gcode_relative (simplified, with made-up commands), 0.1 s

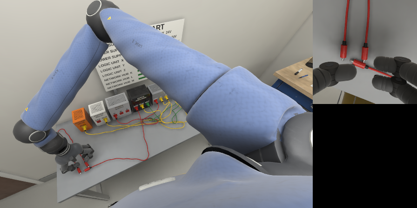R 476 238 74, -2 -1 -100, 38 -92 0, 22, tips 0 -23 158, 15 22 160, -15 22 160. Base. Head -26 52. Camera 125 -34 826, 56 -27 -79, -44 -90 0

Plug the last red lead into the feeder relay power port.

G91 G1 X2.9 Y2.0 Z-9.0 A0.9 B0.7 C0.0 S22.5
